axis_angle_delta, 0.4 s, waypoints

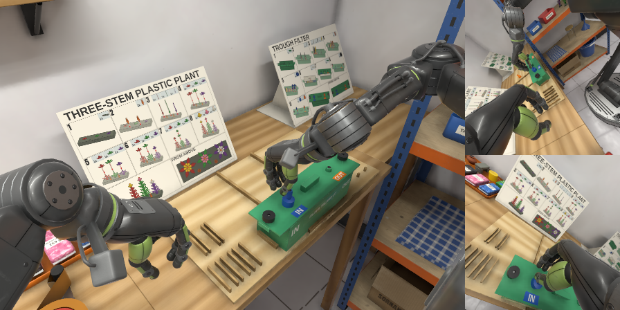R 417 -116 152, 1 0 -100, 100 -7 1, 8, tips 15 35 125, 21 58 125, 4 58 125, -13 59 122, -28 60 110. L 389 184 201, -1 0 -100, -1 100 0, 20, tips 15 -30 124, 24 -64 126, 6 -65 126, -10 -40 66, -21 -39 60. Base. Camera 110 300 614, 59 -54 -60, -67 -74 0

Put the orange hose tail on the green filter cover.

right position: 8.6 -10.7 -2.6; rotation: 0.00 0.03 1.00 27.4; gripper: 4.2; thumb: 0.0 -1.7 0.0; index: 0.0 1.7 0.0; middle: 0.0 1.7 0.0; ring: 0.0 1.7 0.0; little: 0.0 1.8 -0.1
left position: 0.0 -0.1 0.0; gripper: 2.0; thumb: 0.0 0.0 0.0; index: 0.0 0.1 0.0; middle: 0.0 0.0 0.0; ring: 0.0 0.0 0.0; little: 0.0 0.0 0.0
